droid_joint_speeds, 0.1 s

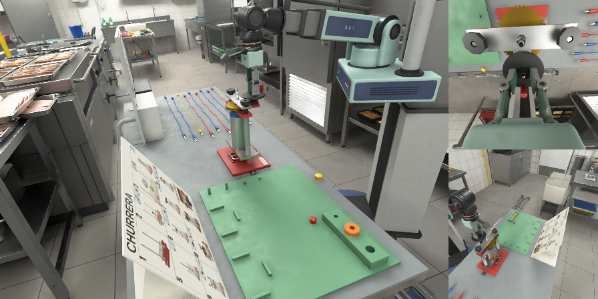R joints -36 101 50 50 0 -101 7, 493 327 270, 0 0 -100, 50 -87 0, 26. Torso joints 703. Base. Camera 372 1265 568, 22 -84 -49, -97 -20 -9

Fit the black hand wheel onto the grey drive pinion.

[0.00, 0.00, 0.000, 0.000, 0.00, 0.00, 0.00, 0.66, 0.000, 0.000, 0.000, 0.00]
